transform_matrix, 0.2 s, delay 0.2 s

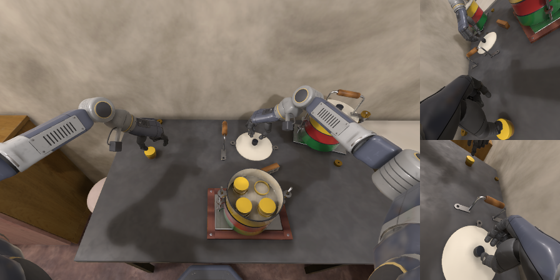R 611 -184 848, 0 1 -100, 44 90 1, 20, tips 15 29 124, 21 64 126, 4 64 125, -12 65 122, -27 66 109. L 539 200 872, 12 6 -99, -32 95 2, 34, tips 15 -13 124, 15 -81 126, 7 -44 74, -10 -40 66, -21 -39 59. Base. Head 0 50. Camera 112 0 1416, 64 0 -77, 0 -100 0
right matrix: -0.900 0.436 -0.003 0.611 0.436 0.900 0.007 -0.184 0.006 0.005 -1.000 0.848; gripper: 0.020; thumb: 0.015 0.029 0.124; index: 0.021 0.064 0.126; middle: 0.004 0.064 0.125; ring: -0.012 0.065 0.122; little: -0.027 0.066 0.109
left matrix: -0.941 -0.317 0.117 0.539 -0.312 0.948 0.064 0.200 -0.131 0.024 -0.991 0.872; gripper: 0.034; thumb: 0.015 -0.013 0.124; index: 0.015 -0.081 0.126; middle: 0.007 -0.044 0.074; ring: -0.010 -0.040 0.066; little: -0.021 -0.039 0.059
base: 0.000 0.000 0.000
head: 0.002 0.871

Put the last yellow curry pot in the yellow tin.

right matrix: -0.900 0.436 -0.002 0.611 0.436 0.900 0.007 -0.184 0.005 0.005 -1.000 0.848; index: 0.021 0.065 0.125; little: -0.028 0.066 0.109
left matrix: -0.892 -0.426 0.151 0.559 -0.420 0.905 0.075 0.237 -0.169 0.004 -0.986 0.845; gripper: 0.035
head: 0.001 0.871
